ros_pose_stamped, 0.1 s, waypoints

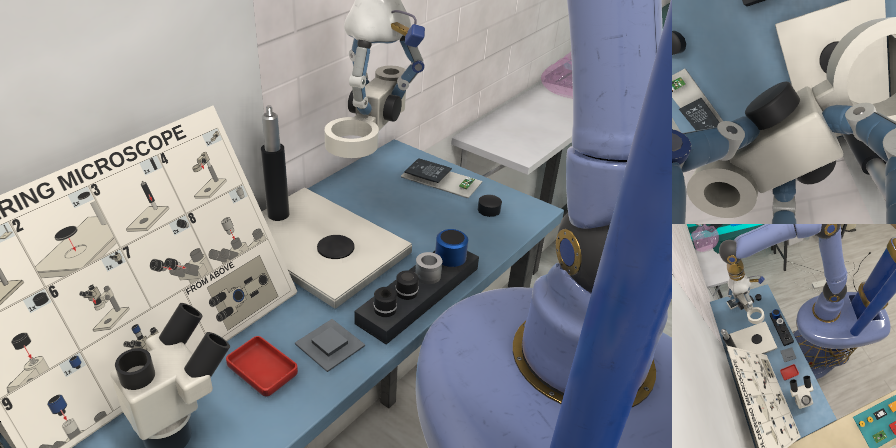R 492 8 252, 0 0 -100, 50 86 -1, 48, tips 0 -28 145, 36 18 146, -24 14 145. Base. Camera -267 510 678, 70 -40 -59, -50 -86 -2
pose: {position: {x: 0.4920, y: 0.0084, z: 0.2524}, orientation: {x: -0.261, y: -0.965, z: 0.003, w: 0.002}}
gripper: {position: 0.0477}
thumb: {thumb_x: 0.0000, thumb_y: -0.0282, thumb_z: 0.1446}
index: {index_x: 0.0355, index_y: 0.0179, index_z: 0.1462}
middle: {middle_x: -0.0238, middle_y: 0.0140, middle_z: 0.1451}
base: {forward: 0.0000, left: 0.0000, turn_left: 0.000}

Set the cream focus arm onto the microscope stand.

pose: {position: {x: 0.4970, y: 0.0179, z: 0.2660}, orientation: {x: -0.184, y: -0.983, z: 0.003, w: 0.002}}
gripper: {position: 0.0327}
thumb: {thumb_x: 0.0010, thumb_y: -0.0067, thumb_z: 0.1346}
index: {index_x: -0.0105, index_y: -0.0051, index_z: 0.1182}
middle: {middle_x: 0.0122, middle_y: 0.0080, middle_z: 0.1251}
base: {forward: 0.0003, left: -0.0002, turn_left: 0.000}
